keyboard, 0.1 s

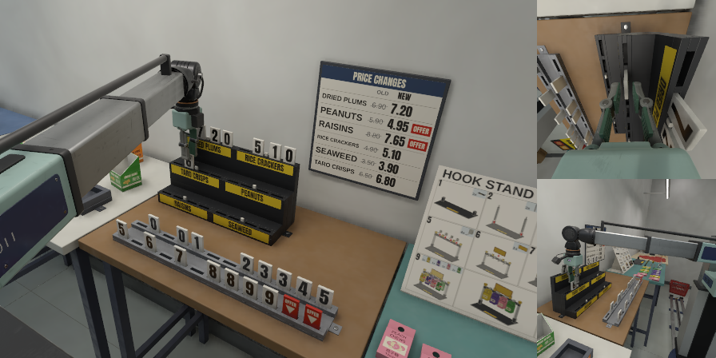R -210 452 1010, 0 100 0, 50 0 87, 20. Base. Camera 612, 2 46 89, 100 -5 0

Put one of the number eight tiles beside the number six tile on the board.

> d3 r8 s7
